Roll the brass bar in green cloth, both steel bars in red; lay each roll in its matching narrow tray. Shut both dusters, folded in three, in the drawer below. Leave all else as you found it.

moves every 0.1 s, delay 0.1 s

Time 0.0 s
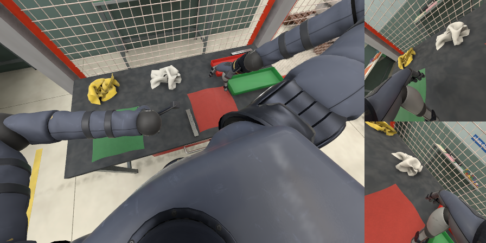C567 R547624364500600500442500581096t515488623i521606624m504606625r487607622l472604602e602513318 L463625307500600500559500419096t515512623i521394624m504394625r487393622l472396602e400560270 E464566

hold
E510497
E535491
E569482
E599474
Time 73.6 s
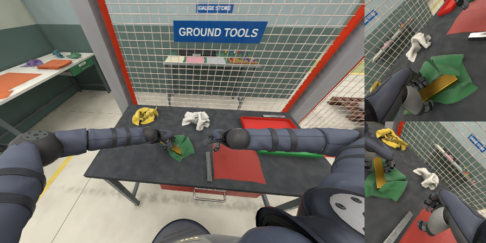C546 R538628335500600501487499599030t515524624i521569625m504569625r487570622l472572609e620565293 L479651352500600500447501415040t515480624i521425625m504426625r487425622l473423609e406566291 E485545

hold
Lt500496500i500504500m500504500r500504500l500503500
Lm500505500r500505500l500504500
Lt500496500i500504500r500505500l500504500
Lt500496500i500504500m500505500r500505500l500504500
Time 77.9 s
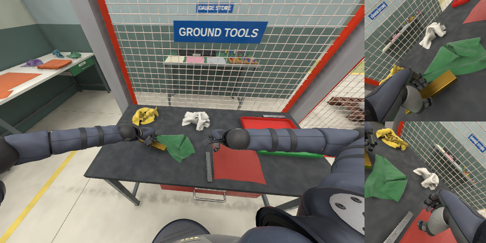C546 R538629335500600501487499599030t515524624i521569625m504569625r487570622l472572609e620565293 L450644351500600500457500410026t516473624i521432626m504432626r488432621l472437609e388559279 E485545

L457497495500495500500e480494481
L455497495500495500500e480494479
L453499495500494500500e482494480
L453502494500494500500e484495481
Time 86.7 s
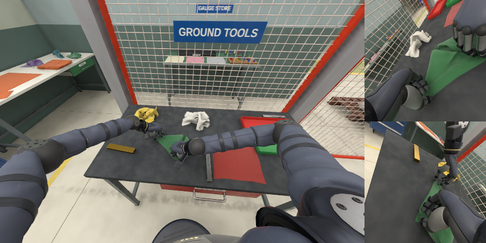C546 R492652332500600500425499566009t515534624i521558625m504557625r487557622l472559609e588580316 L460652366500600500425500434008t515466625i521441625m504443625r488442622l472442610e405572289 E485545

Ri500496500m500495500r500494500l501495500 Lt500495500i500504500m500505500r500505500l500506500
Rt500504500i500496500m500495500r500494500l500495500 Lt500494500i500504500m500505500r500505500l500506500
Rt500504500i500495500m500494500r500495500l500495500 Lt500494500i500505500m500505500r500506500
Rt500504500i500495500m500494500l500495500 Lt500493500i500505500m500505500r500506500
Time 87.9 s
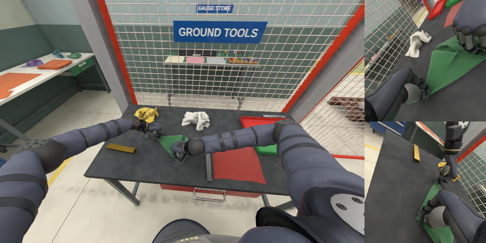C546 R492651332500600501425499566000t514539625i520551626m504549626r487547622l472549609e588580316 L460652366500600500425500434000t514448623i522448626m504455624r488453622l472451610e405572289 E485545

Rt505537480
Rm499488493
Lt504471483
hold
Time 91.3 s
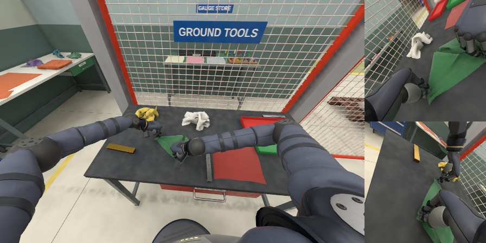C546 R492652332500600501425499566000t515541625i522550626m504549626r487547622l472549609e588580316 L460648366500600500425500434000t516448623i524448626m505456624r488453622l472451610e404570289 E485545

hold
Lt499509502i497503499
Lt500498498i499508497m499496501
Lt500498498m499496502
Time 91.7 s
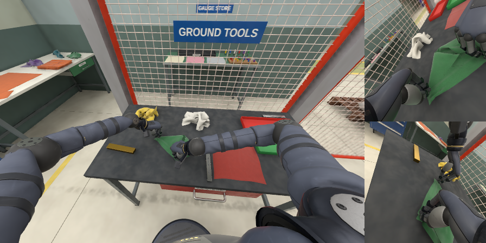C546 R492652332500600500425499566000t515540625i522550626m504549626r487547622l472549609e588580316 L460648366500600500425500434000t515452623i522446627m505456622r488450622l472447610e404570289 E485545

Lt499504500i500504499m499494503
Lt499503500m499495503
hold
Lt499503500
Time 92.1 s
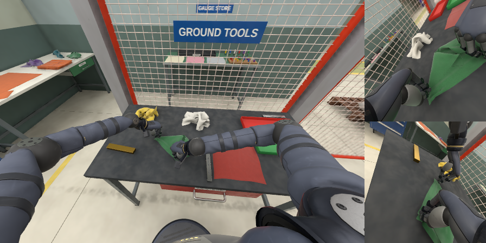C546 R492652332500600500425499566000t515541625i522550626m504549626r487547622l472549609e588580316 L460648366500600500425500434000t515452621i523447627m504456622r488450622l472447610e404570289 E485545

Lm498494503
hold
Li500502499
Lt499503500
Li500501500
Lt499502500
Lt498502500i500499500
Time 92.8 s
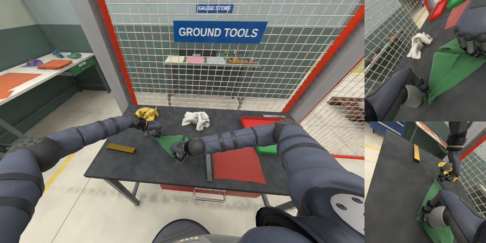C546 R492652332500600501425499566000t515541625i522550626m504549626r487547622l472549609e588580316 L460648366500600500425500434000t514454621i523448626m503455623r488449622l472447610e404570289 E485545

Lm498494503
Lt498503500m498494503
hold
Li501498501m499496502
hold
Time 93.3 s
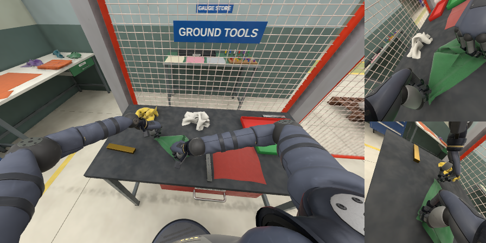C546 R492652332500600500425499566000t515541625i522550626m504549626r487547622l472549609e588580316 L460648366500600500425500434000t512457621i522451625m502449625r488449622l472447610e404570289 E485545

hold
Lt501496499i501500500m500501500
Lt503483493i499508496m500504498
Lt505471486i497516492m501508496
Lt504474487i496513493m501507496
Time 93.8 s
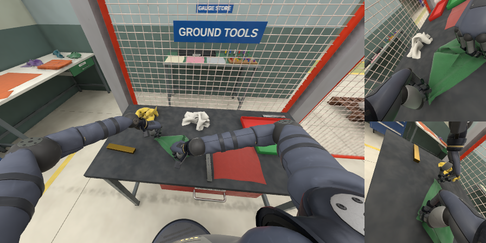C546 R492652332500600501425499566000t515541625i522550626m504549626r487547622l472549609e588580316 L460648366500600500425500434000t513452619i524453625m501449626r488449622l472447610e404570289 E485545

Lt503485493i500506497m501505497
Lt505493497i505501500m501505498
Lt503502500i505496501m501503499
Lt500507502i502494502m501502500
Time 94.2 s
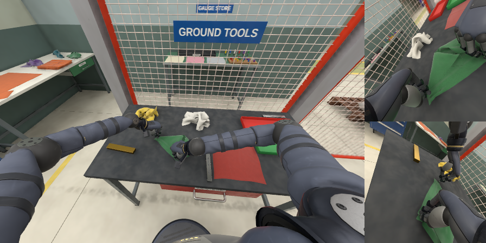C546 R492652332500600501425499566000t515541625i522550626m504549626r487547622l472549609e588580316 L460648366500600500425500434000t512449619i522454624m501447626r487449622l472447610e404570289 E485545

hold
hold
hold
Lt501491496i499506498m501504498
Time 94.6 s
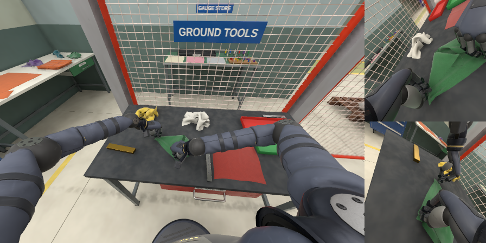C546 R492652332500600501425499566000t515541625i522550626m504549626r487547622l472549609e588580316 L460648366500600500425500434000t512455621i524448626m502449627r488450622l472447610e404570289 E485545

Lt502479490i498513495m501507496
Lt503472484i497517492m501509494
Lt502481490i497510495m501507496
Lt500497499i499502499m501504498
Lt501506503i504498500m501502499
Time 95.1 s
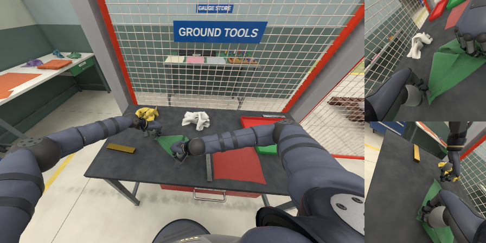C546 R492652332500600501425499566000t515541625i522550626m504549626r487547622l472549609e588580316 L460648366500600500425500434000t512443616i521456623m501450625r488450622l472447610e404570289 E485545

Lt498514506i501493502m501500500
hold
Li501495502
hold
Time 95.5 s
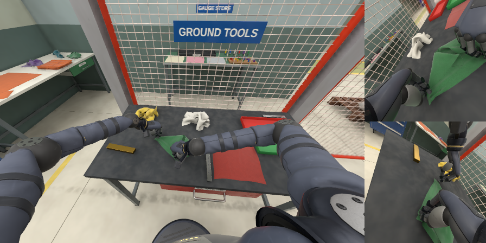C546 R492652332500600501425499566000t515541625i522550626m504549626r487547622l472549609e588580316 L460648366500600500425500434000t513446617i523452624m502450625r488450622l472447610e404570289 E485545

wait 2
Lt497511504i501497502
hold
Lt496511504
Li501497501
hold
Lt496511503i501498501m501500499
hold
Li502497500
Li502496501
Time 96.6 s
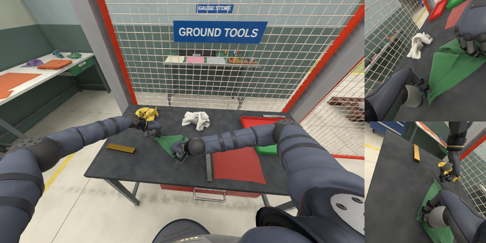C546 R492652332500600501425499566000t515541625i522550626m504549626r487547622l472549609e588580316 L460648366500600500425500434000t514447617i524452625m503450625r488450622l472447610e404570289 E485545

hold
Lt495510504
hold
hold
hold
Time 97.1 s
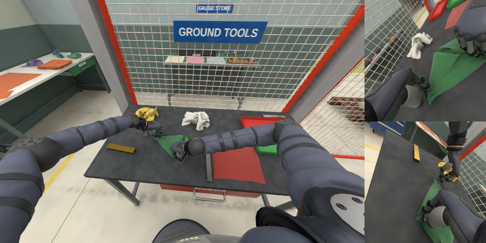C546 R492652332500600501425499566000t515541625i522550626m504549626r487547622l472549609e588580316 L460648366500600500425500434000t514448617i526448626m503451624r488450622l472447610e404570289 E485545

Lt496506502m500501500
Lt495512504i501494502m500502498r500500499
Lt493528507i499474503m502509485r502508491l503504497
Lt494548508i497457501m503511467r503517472l509514485
Lt493553504i495457497m502505456r502513454l509518465
Lt495543499i496469495m501500466r501503457l505510459
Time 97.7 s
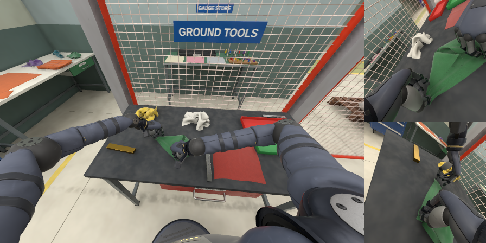C546 R492652332500600501425499566000t515541625i522550626m504549626r487547622l472549609e588580316 L460648366500600500425500434038t509489626i524409628m506462593r490466594l480461594e404570289 E485545

Lt502523497i497484496m500496484r500495475l500500468
Lt503511498i496491497r500496493l499495483
Lt504506499i495497499m500498497l499498494
Li496499499r500499499l500499497
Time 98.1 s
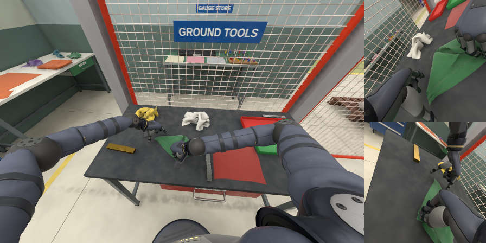C546 R492652332500600501425499566000t515541625i522550626m504549626r487547622l472549609e588580316 L460648366500600500425500434070t511511623i520394624m506458577r491461569l479461562e404570289 E485545

Lt502501500r499498497l500500498
Lt502499500i499500500l500500499
L500500500500502500500t501491502i498514502
L500500500500504500500t501488502i499518502
